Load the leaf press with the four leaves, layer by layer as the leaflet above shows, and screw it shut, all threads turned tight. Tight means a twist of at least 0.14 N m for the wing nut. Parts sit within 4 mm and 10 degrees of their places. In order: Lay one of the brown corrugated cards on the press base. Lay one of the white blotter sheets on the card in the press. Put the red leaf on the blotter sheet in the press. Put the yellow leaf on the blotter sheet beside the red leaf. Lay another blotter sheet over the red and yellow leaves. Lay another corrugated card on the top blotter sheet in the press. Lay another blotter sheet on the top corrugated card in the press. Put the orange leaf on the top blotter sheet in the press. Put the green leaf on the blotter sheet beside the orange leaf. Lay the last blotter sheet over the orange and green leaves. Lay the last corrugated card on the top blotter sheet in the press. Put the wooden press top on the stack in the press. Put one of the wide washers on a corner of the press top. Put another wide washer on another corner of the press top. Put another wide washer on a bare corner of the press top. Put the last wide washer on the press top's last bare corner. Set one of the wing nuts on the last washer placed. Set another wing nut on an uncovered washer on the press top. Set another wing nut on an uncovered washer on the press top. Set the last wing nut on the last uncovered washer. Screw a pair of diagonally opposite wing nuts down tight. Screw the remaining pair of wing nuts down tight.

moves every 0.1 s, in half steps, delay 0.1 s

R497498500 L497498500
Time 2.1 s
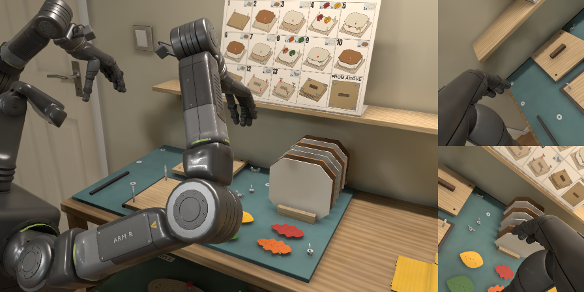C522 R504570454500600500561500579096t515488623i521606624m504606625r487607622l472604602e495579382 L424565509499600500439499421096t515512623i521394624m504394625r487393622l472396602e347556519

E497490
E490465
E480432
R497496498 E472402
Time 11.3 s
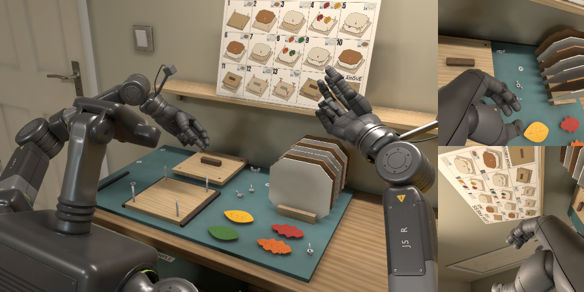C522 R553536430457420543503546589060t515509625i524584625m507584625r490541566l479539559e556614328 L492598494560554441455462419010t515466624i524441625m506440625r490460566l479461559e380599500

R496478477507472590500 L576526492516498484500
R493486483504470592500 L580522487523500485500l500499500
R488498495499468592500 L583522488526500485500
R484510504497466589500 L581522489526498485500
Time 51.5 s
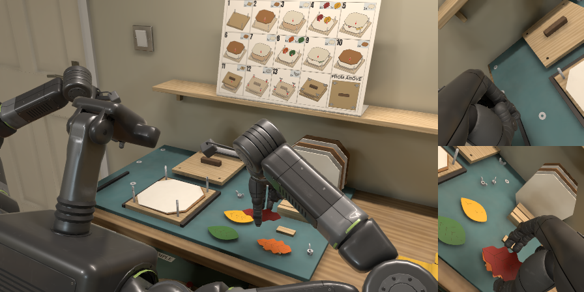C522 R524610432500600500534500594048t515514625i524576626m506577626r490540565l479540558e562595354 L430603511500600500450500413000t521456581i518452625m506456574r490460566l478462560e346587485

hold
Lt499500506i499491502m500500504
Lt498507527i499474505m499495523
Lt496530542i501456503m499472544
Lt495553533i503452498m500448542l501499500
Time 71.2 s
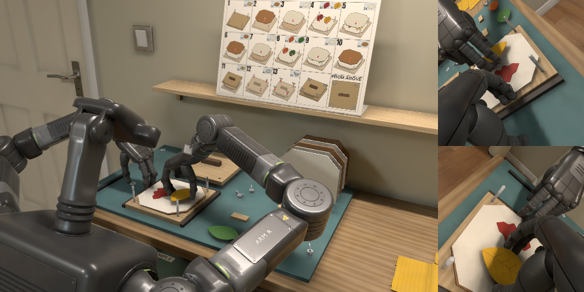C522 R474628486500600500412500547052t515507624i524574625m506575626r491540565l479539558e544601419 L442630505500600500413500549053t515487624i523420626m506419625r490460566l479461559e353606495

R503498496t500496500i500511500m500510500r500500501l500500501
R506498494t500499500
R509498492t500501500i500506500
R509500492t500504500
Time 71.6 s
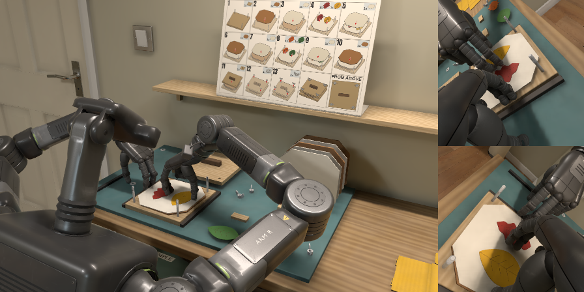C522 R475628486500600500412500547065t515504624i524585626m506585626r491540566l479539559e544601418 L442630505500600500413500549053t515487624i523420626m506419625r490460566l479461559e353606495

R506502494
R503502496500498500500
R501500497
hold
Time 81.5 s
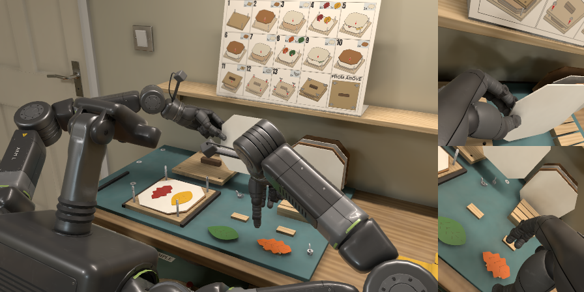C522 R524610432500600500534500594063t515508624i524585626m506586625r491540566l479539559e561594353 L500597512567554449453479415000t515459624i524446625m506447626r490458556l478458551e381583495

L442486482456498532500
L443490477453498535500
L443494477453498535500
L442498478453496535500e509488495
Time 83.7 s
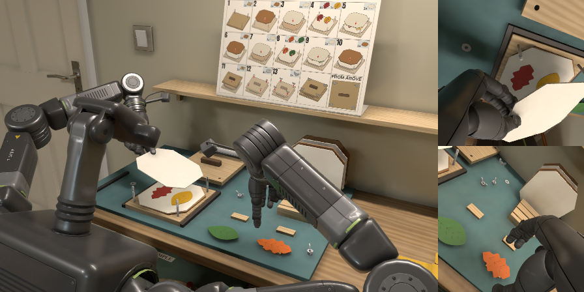C522 R524610432500600500534500594063t515508624i524585626m506586625r491540566l479539559e561594353 L455606501543522413523404487000t515459625i523446625m504448625r490457556l478458551e375584495

L497510502503502494500
L496526505505504488500
L496544505505506488500
L497554504504504491500
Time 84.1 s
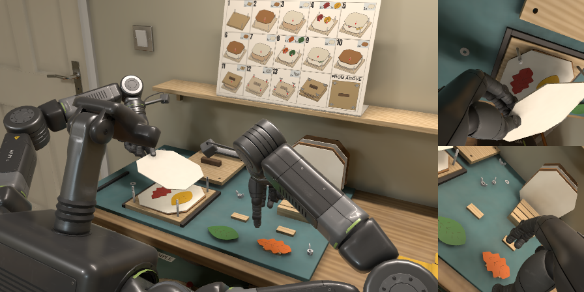C522 R524610432500600500533500594063t515508624i524585626m506586625r491540566l479539559e561594353 L454610502543522412518403485000t515459625i523446625m506448625r490457556l478458551e373588496

L498554501502502495500
L497544499
L498530497e497508502
L499516498
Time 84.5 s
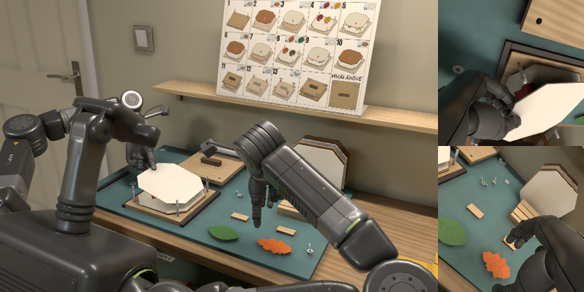C522 R524610432500600500534500594063t515508624i524585626m506586625r491540566l479539559e561594353 L454620503542521412514402483000t515459625i524446625m506448625r490457556l478458551e371592497

L499506498
hold
hold
hold
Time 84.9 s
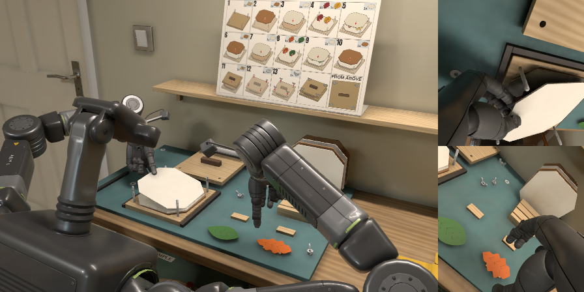C522 R524610432500600500534500594063t515508624i524585626m506586625r491540566l479539559e561594353 L454622503542521412514402483000t515459625i524446625m506448625r490457556l478458551e371592497

hold
hold
hold
L499496498
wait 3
L500498496512502505500t500490497i499504499m500506497
L502498492522502511500t500501500i500501500m500501500
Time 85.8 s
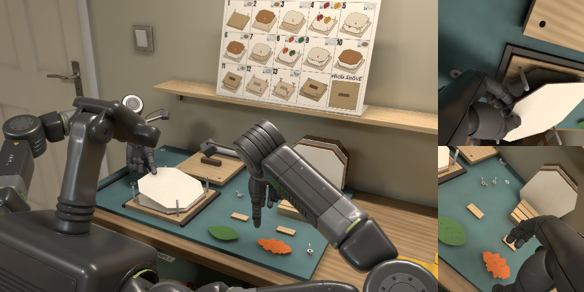C522 R524610432500600500533500594063t515508624i524585626m506586625r491540566l479539559e561594353 L454622503542522412515403483000t515459625i524446625m506448625r490457556l478458551e371591497

L504496491531502515500i500499500m500499500
L502496492534502515500t500501500i500498500m500498500
L501496493535502517500t500501500i500498500m500498500
L501498493536502519500t500502500i500497500m500497500
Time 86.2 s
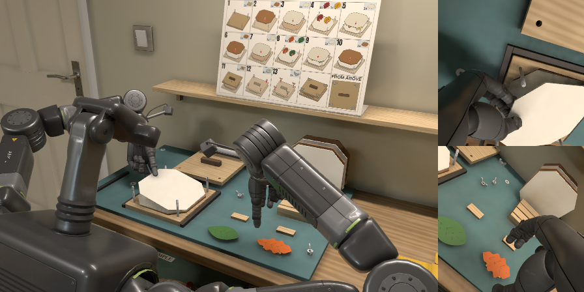C522 R524610432500600500534500594063t515508624i524585626m506586625r491540566l479539559e561594353 L455623501537545419524411462001t515461625i524444625m507446626r490457556l478458551e372585494

L501500493538502518500t500509499i500492499m499491499r500500503l501502502e514460483
L501500493537502516500t500513499i500487500m500487499r500501504l501503503
L496500493536502519500t500515500i500484501m500485500r500502507l500502505
L495498496535502517500t500510500l500501504
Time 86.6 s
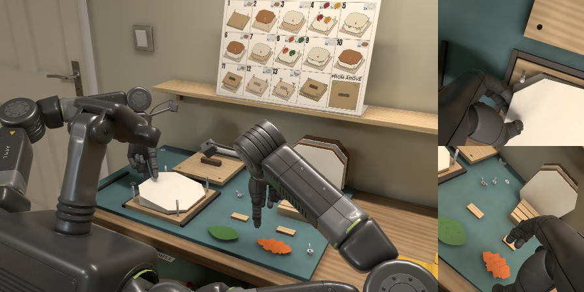C522 R524610432500600500534500594063t515508624i524585626m506586625r491540566l479539559e561594353 L455624501529569433534428440023t515472624i524433625m506435625r490458559l479461554e374577491

L485500502526502513500i500495500r500499503
L479500507516500507500m500499500r500500502l501500502
L478496510r500500502
L483490507r500501502l500500502
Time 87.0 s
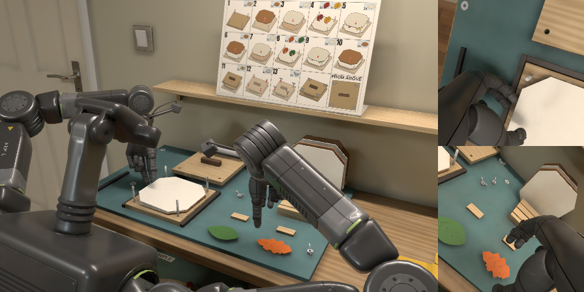C522 R524610432500600500533500594063t515508624i524585626m506586625r491540566l479539559e561594353 L452625502522581446539442429037t515479624i524425626m506427625r490459564l479461558e373574489

L487474505i500502500e496490493
L489454504e499484489
L497434504502502495500e505480488
L514428501503506489500e510482490
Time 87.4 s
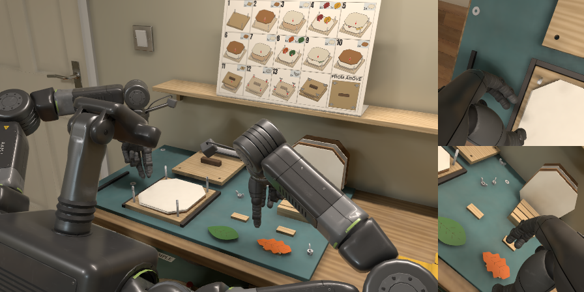C522 R524610432500600500533500594063t515508624i524585626m506586625r491540566l479539559e561594353 L449618504522581446539441429037t515479624i524427625m506427625r490460566l478461559e372571487

L541436500505512476500e511490496
L564454499506518462500
L581472501507522452500e504534523
L589480503508524445500
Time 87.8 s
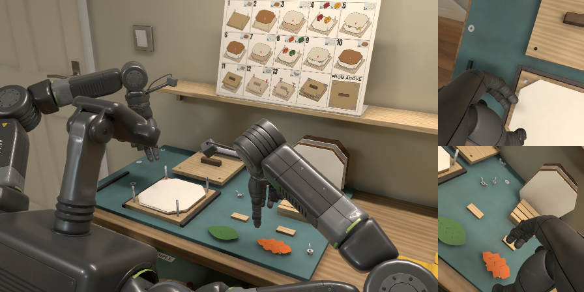C522 R524610432500600500534500594063t515508624i524585626m506586625r491540566l479539559e561594352 L460607504533577446519438424037t515479624i524427625m506427625r490460566l478461559e374572488

L593482503509524442500
L592482501509524442500
L594482500512524443500
L595486502511522446500
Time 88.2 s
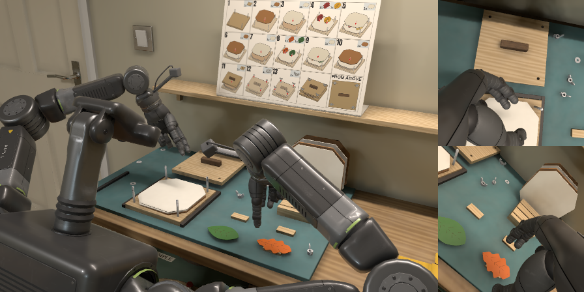C522 R524610432500600500534500594063t515508624i524585626m506586625r491540566l479539559e561594352 L480603504551564443481443420037t515479624i524427625m506427625r490460566l478461559e376581493

L600492503514518451500e540540521
L602502507516514459500e551532517
L605512507522508469500e565522509
L606518509526504476500e575516503
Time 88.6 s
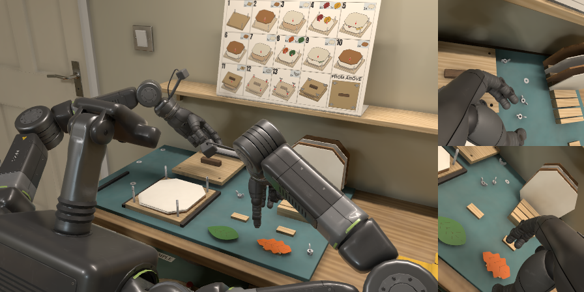C522 R524610432500600500534500594063t515508624i524585626m506586625r491540566l479539559e561594353 L502602506562552441455462419037t515479624i524427625m506427625r490460566l478461559e387587497

L609528510529500482500
L610526512529498482500
L604528510527498483500
L595524511525498484500
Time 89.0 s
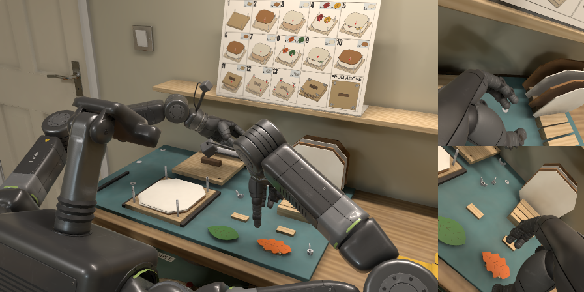C522 R524610432500600500534500594063t515508624i524585626m506586625r491540566l479539559e561594353 L525607509569554451451485414037t515479624i524427625m506427625r490460566l478461559e405591496

L571518508519498489500
L546512504512500493500
L522504502507500496500e525502491
Le513496495
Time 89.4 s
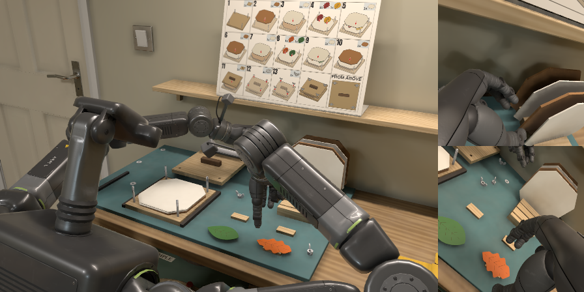C522 R524610432500600500534500594063t515508624i524585626m506586625r491540566l479539559e561594353 L539611510572555458450499413037t515479624i524427625m506427625r490460566l478461559e415593494

hold
hold
L503500496t500497500i500503500m500503500
L508502493t500492500i500509500m500509500
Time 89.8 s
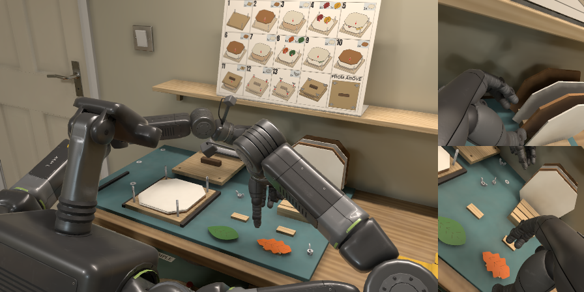C522 R524610432500600500533500594063t515508624i524585626m506586625r491540566l479539559e561594353 L540611511573555458450500413036t515479624i524428625m506428625r490460566l478461559e415593493

L514504488t500491500i500509500m500509500
L517506486t500494499i500503499m500503499
L519506485t500499500i500502500m500502500
L519506485t500497500i500504500m500504500
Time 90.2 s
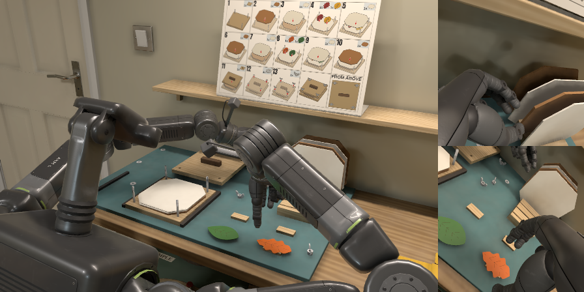C522 R524610432500600500534500594063t515508624i524585626m506586625r491540566l479539559e561594353 L543612508572555458450500413020t515470624i524436625m506436625r490460566l478461559e419593492

L520504486
L522504486t500499500i500501500m500501500
L517502486t501492498i499504499m500504498r500500499l501499499
L512500489t500499500i500501500m500501500r500500501l501500500
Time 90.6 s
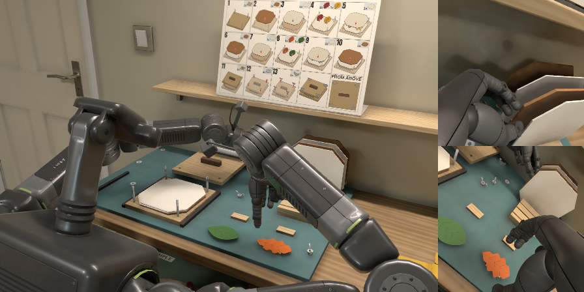C522 R524610432500600500534500594063t515508624i524585626m506586625r491540566l479539559e561594353 L548614506572555458450500413014t515468624i524439625m506439625r490460566l478461559e423594490

L506498494t500497499i500502499m500502499r500501500
Lt500493498i500504499m500504499r500500498l500500498
Lt500502501i500499501m500499501r500500501l500500501
Lr500500501l500500501
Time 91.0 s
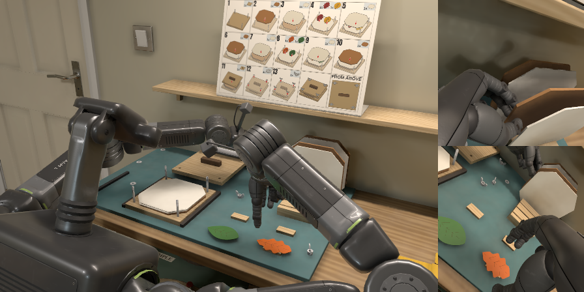C522 R524610432500600500534500594063t515508624i524585626m506586625r491540566l479539559e561594353 L550614505573555458450500413003t516461622i523443624m506443624r490460565l479461558e424594489

Lm500497501
Li500499500
Lt500497500i500504500m500503500
Lt500495500i500506500m500504500
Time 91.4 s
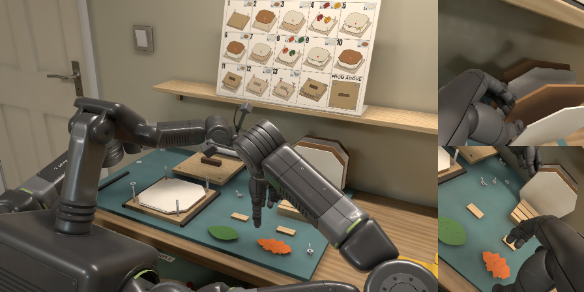C522 R524610432500600500533500594063t515508624i524585626m506586625r491540566l479539559e561594353 L550614505573555458450500413011t515467624i523440626m506441625r490460566l479461560e424594489

Lt500495500i500506500m500505500
Lt500495500i500506499m500505500
L495496498t499500500m500505500
L491492500t500494498m500502499
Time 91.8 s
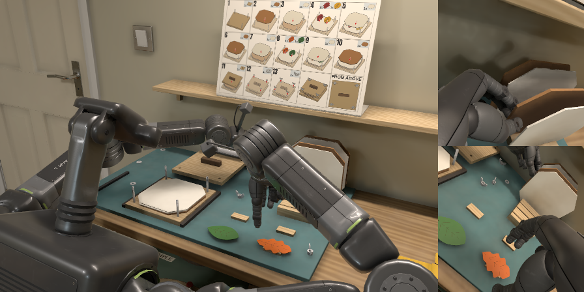C522 R524610432500600500534500594063t515508624i524585626m506586625r491540566l479539559e561594353 L550614505573555458450500413002t515463625i524447626m506446626r490460566l479461560e424594489

L482484505t501485495i498506498m499504497r500500497l500499498
L469474515501498497500t502479491i497509496m499507495l501500497
L454470524r500500497l501499497
L436474534t503480492i498511495m499509495r500500497l501499497e448496522
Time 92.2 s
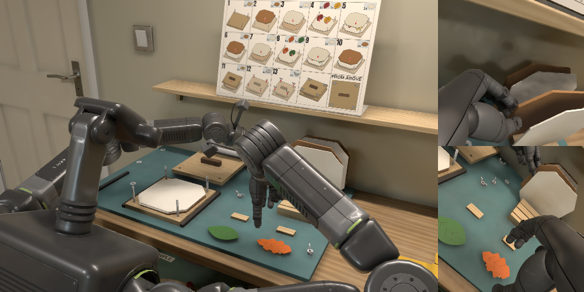C522 R524610432500600500534500594063t515508624i524585626m506586625r491540566l479539559e561594353 L546611507573554459451500413000t515461624i523447626m506446625r490460563l479461557e419593492

L421478540i498511496r500500497e434498526
L411482546498502501500r500500497l500500498e428506527
L404484549497502502500e424510524
L400480551491500505500m500509496r500499497l500500498
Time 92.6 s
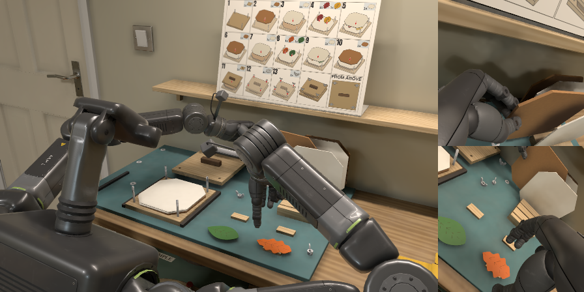C522 R524610432500600500533500594063t515508624i524585626m506586625r491540566l479539559e561594353 L530607516573554459451500413000t515461624i524448626m505447625r490460560l479460554e403592497

L402476546486500508500
L409474530477500515500
L417474512469500522500r500499498l500499499
L427470488463500528500
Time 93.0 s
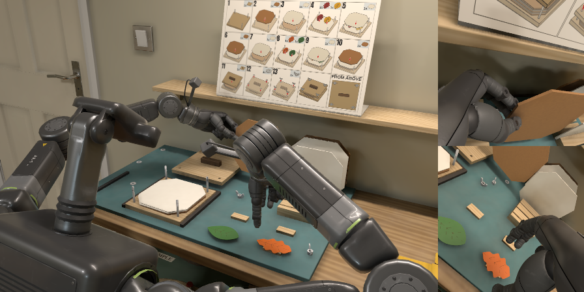C522 R524610432500600500533500594063t515508624i524585626m506586625r491540566l479539559e561594352 L510603524569554452452484414000t515461624i524447626m506447625r490459558l479460552e392593498

L431472472456498532500
L434474464452498534500i497511495r499499499l500499499e499466489
L435478463453498535500
L434482464455498534500
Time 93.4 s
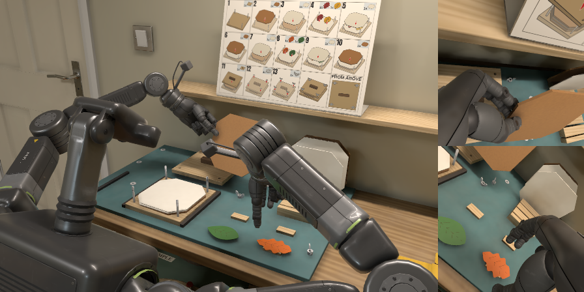C522 R524610432500600500534500594063t515508624i524585626m506586625r491540566l479539559e561594353 L495597518558550436461449424000t515461624i524448626m506447625r490458556l478458551e390586496

L434488464455498534500
L432500469458496535500
L431512472460494534500
L431522475464492534500e479500500
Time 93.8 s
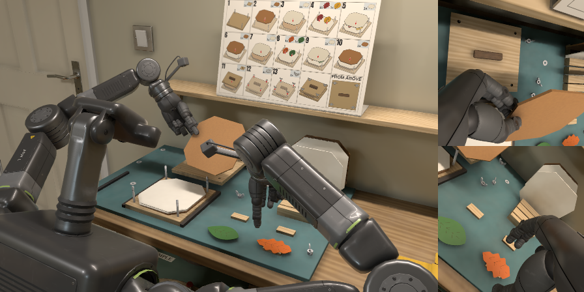C522 R524610432500600500534500594063t515508624i524585626m506586625r491540566l479539559e561594353 L481596511549541423479420444000t515461624i524448626m506447625r490458556l478458551e387585496

L431528475464492534500
L428528474464492534500
L429530476464492534500
L433528476466492533500
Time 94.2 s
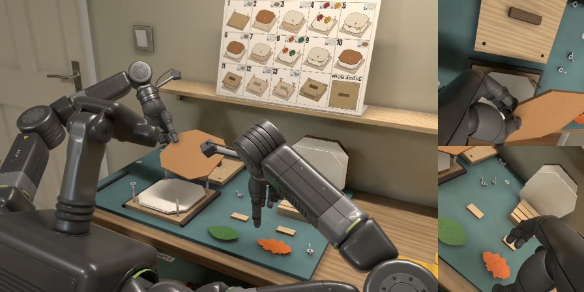C522 R524610432500600500533500594063t515508624i524585626m506586625r491540566l479539559e561594352 L466601505545531416502406466000t515461624i524448626m506447625r490458556l478458551e380587497

L442524478470494528500
L454518484478496522500
L471512489485498513500
L485504494
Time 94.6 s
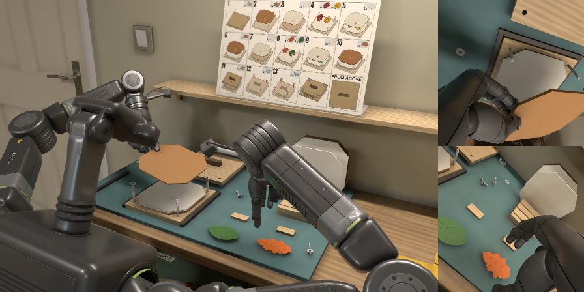C522 R524610432500600500534500594063t515508624i524585626m506586625r491540566l479539559e561594352 L456605501544523413520403485000t515461624i524448626m506447625r490458556l478458551e375590497

L496500497
L499498498
hold
hold
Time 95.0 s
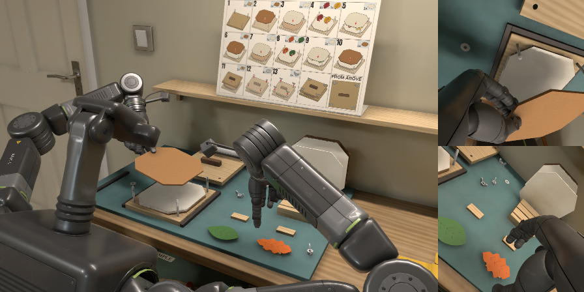C522 R524610432500600500534500594063t515508624i524585626m506586625r491540566l479539559e561594352 L455606501543521412522403487000t515461624i524448626m506447625r490458556l478458551e375590497

L497500499501498502500
L497510502502494503500e496496500
L495522503505492504500e490500499
L493540504505492504500e485512502
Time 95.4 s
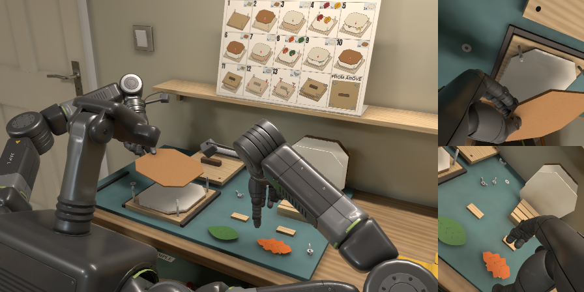C522 R524610432500600500534500594063t515508624i524585626m506586625r491540566l479539559e561594353 L454608502546524414524404486000t515461624i524448626m506447625r490458556l478458551e374590497

L495554503503494505500e486520503
L497556502502496503500e491518505
L497544499
L499528498
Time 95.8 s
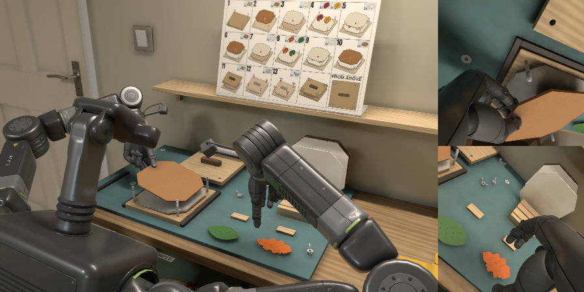C522 R524610432500600500534500594063t515508624i524585626m506586625r491540566l479539559e561594353 L454619502548526416527405486000t515461624i524448626m506447625r490458556l478458551e371594497

L499516498
L499506498
hold
hold
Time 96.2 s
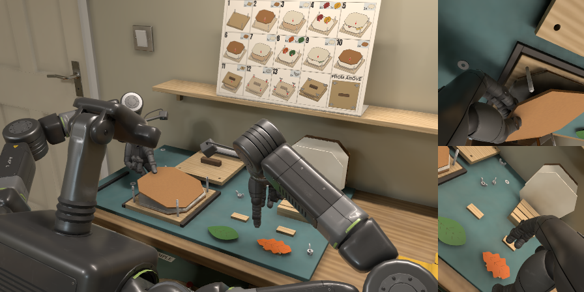C522 R524610432500600500533500594063t515508624i524585626m506586625r491540566l479539559e561594353 L454622502548526416527405486000t515461624i524448626m506447625r490458556l478458551e370595498

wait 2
L501498497510502506500t501490497i499506498m500505498
L502498495520504512500t500501500i500501500m500501500
L502496492529506518500i500499500m500499500
L502496492532506521500t500501500i499498500m500498500
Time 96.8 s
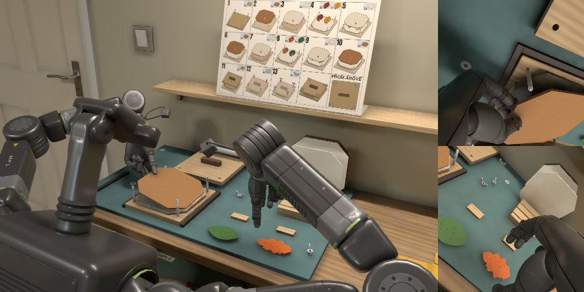C522 R524610432500600500534500594063t515508624i524585626m506586625r491540566l479539559e561594353 L454622502543540419533410473002t515463624i524447626m506446626r490458556l478458551e372591497

L502498492533506523500t500501499i500498499m500498499
L502500492532506521500t500502500i500497500m500498500
L501500493534506520500t500509500i500490500m500492500r500500503l501502502
L499500494534506520500t500514500i500486500m500487500r500501503l500501502e525464488
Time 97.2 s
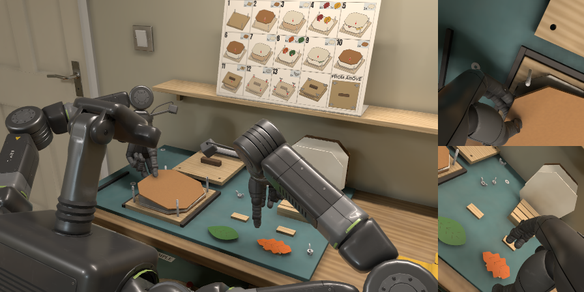C522 R524610432500600500534500594063t515508624i524585626m506586625r491540566l479539559e561594353 L454623501532564430544425452010t515466624i524441626m506441625r490458556l478459551e376584495

L497500495535506522500t500513500i500486500m500486500r500502507l501502506
L495500496532506521500r500500504l500500504
L488500502525504516500r500500504l500500502
L480498509514502508500l500500502
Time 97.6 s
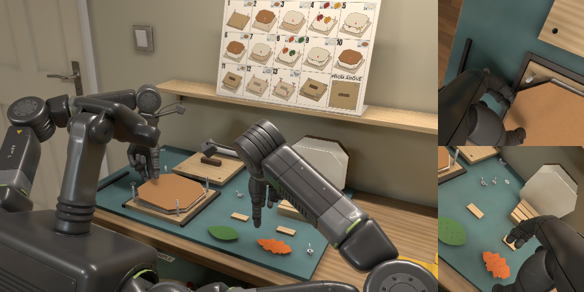C522 R524610432500600500533500594063t515508624i524585626m506586625r491540566l479539559e561594353 L453624501519582445552444435036t515479624i524428626m506427625r490459563l478460556e380578492

L478496510506502503500r500500502
L482492505r500500502
L486476503l501500501
L489458504
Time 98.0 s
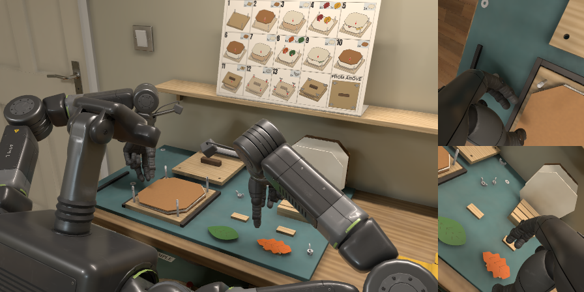C522 R524610432500600500533500594063t515508624i524585626m506586625r491540566l479539559e561594353 L449622503517583448552447433037t515479624i524427626m506427625r490459565l478460558e378577492

L495440503500502496500r500501501e504476486
L507428501501504490500l500501501
L527436499504510479500
L546454497506516469500
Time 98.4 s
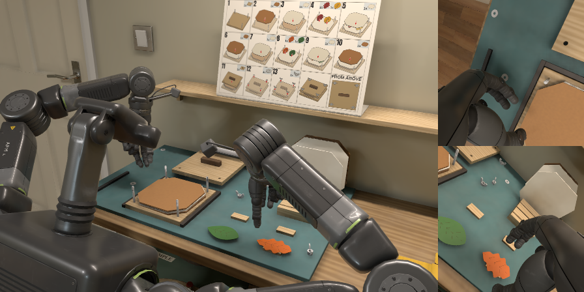C522 R524610432500600500534500594063t515508624i524585626m506586625r491540566l479539559e561594353 L452610504522582448545444431037t515479624i524427626m506427625r490460566l479461559e378573489

L560472496509520458500
L569480496509524451500
L572484494509526447500
L573486496509526447500e487528514
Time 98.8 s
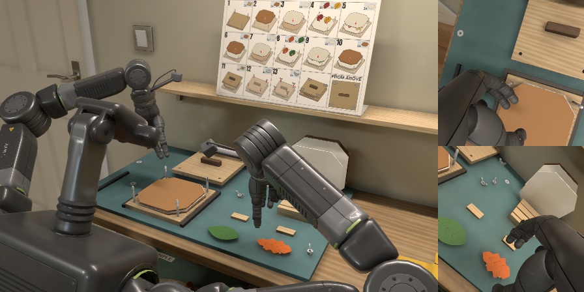C522 R524610432500600500534500594063t515508624i524585626m506586625r491540566l479539559e561594353 L467605503539576448513439422037t515479624i524427626m506427625r490460566l478461559e377576491

L575486495509524447500
L575486495509524447500
L576488496509524447500
L577490498510524448500
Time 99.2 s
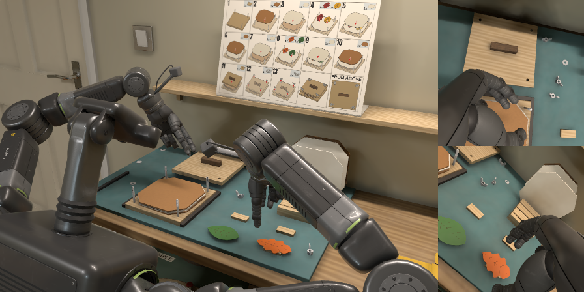C522 R524610432500600500534500594063t515508624i524585626m506586625r491540566l479539559e561594353 L483602502555562444477446419037t515479624i524427626m506427625r490460566l478461559e376584495

L581496498513522454500
L589504498517516461500e538532515
L597514501522508469500
L602520502526504476500
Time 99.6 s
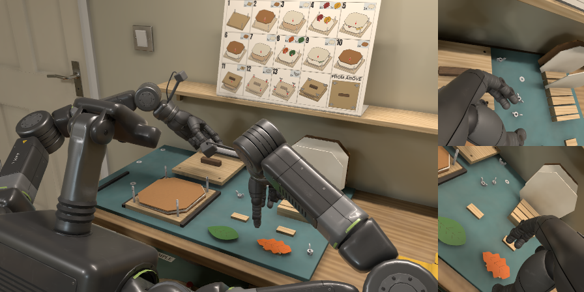C522 R524610432500600500534500594063t515508624i524585626m506586625r491540566l479539559e561594353 L502602502564552443454466418037t515479624i524427626m506427625r490460566l478461559e384590498

L604526501527502483500
L605528503527500483500
L600528503527498483500e582506491
L592526504526498485500
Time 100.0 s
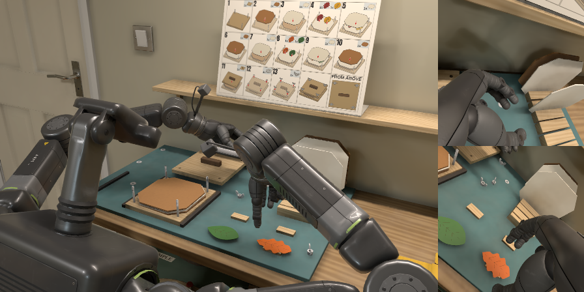C522 R524610432500600500534500594063t515508624i524585626m506586625r491540566l479539559e561594353 L524608504569554452450488414037t515479624i524427626m506427625r490460566l478461559e400592497

L568516503521498488500
L544512501513498490500
L519506501
hold
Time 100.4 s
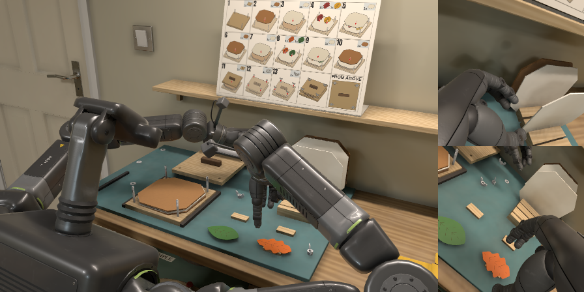C522 R524610432500600500534500594063t515508624i524585626m506586625r491540566l479539559e561594353 L535611504573554458450500413037t515479624i524427626m506427625r490460566l478461559e409594496

hold
hold
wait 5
L503500496t500495500i500507500m500506500
L508502493t500489500i500512500m500512500
